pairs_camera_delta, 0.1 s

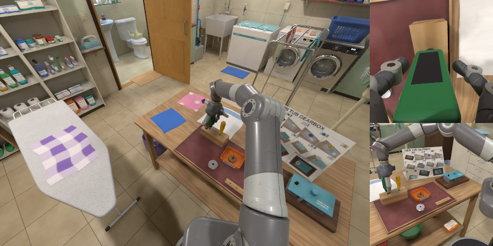R 182 1 1035, 0 70 72, 76 -46 45, 69, tips 0 -48 175, 30 124 157, 0 45 178, -30 124 157. Base. Camera 1680, 0 -70 -72

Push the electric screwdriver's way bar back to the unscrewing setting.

position x=+3 y=+4 z=+1 rotation rx=-0.2 ry=+1.8 rz=+2.1 grip=+1 thumb thumb_x=+0 thumb_y=-1 thumb_z=+0 index index_x=+0 index_y=+0 index_z=+0 middle middle_x=+0 middle_y=+1 middle_z=+0 ring ring_x=+0 ring_y=+0 ring_z=+0 | base forward=+0 left=+0 turn_left=+0.0
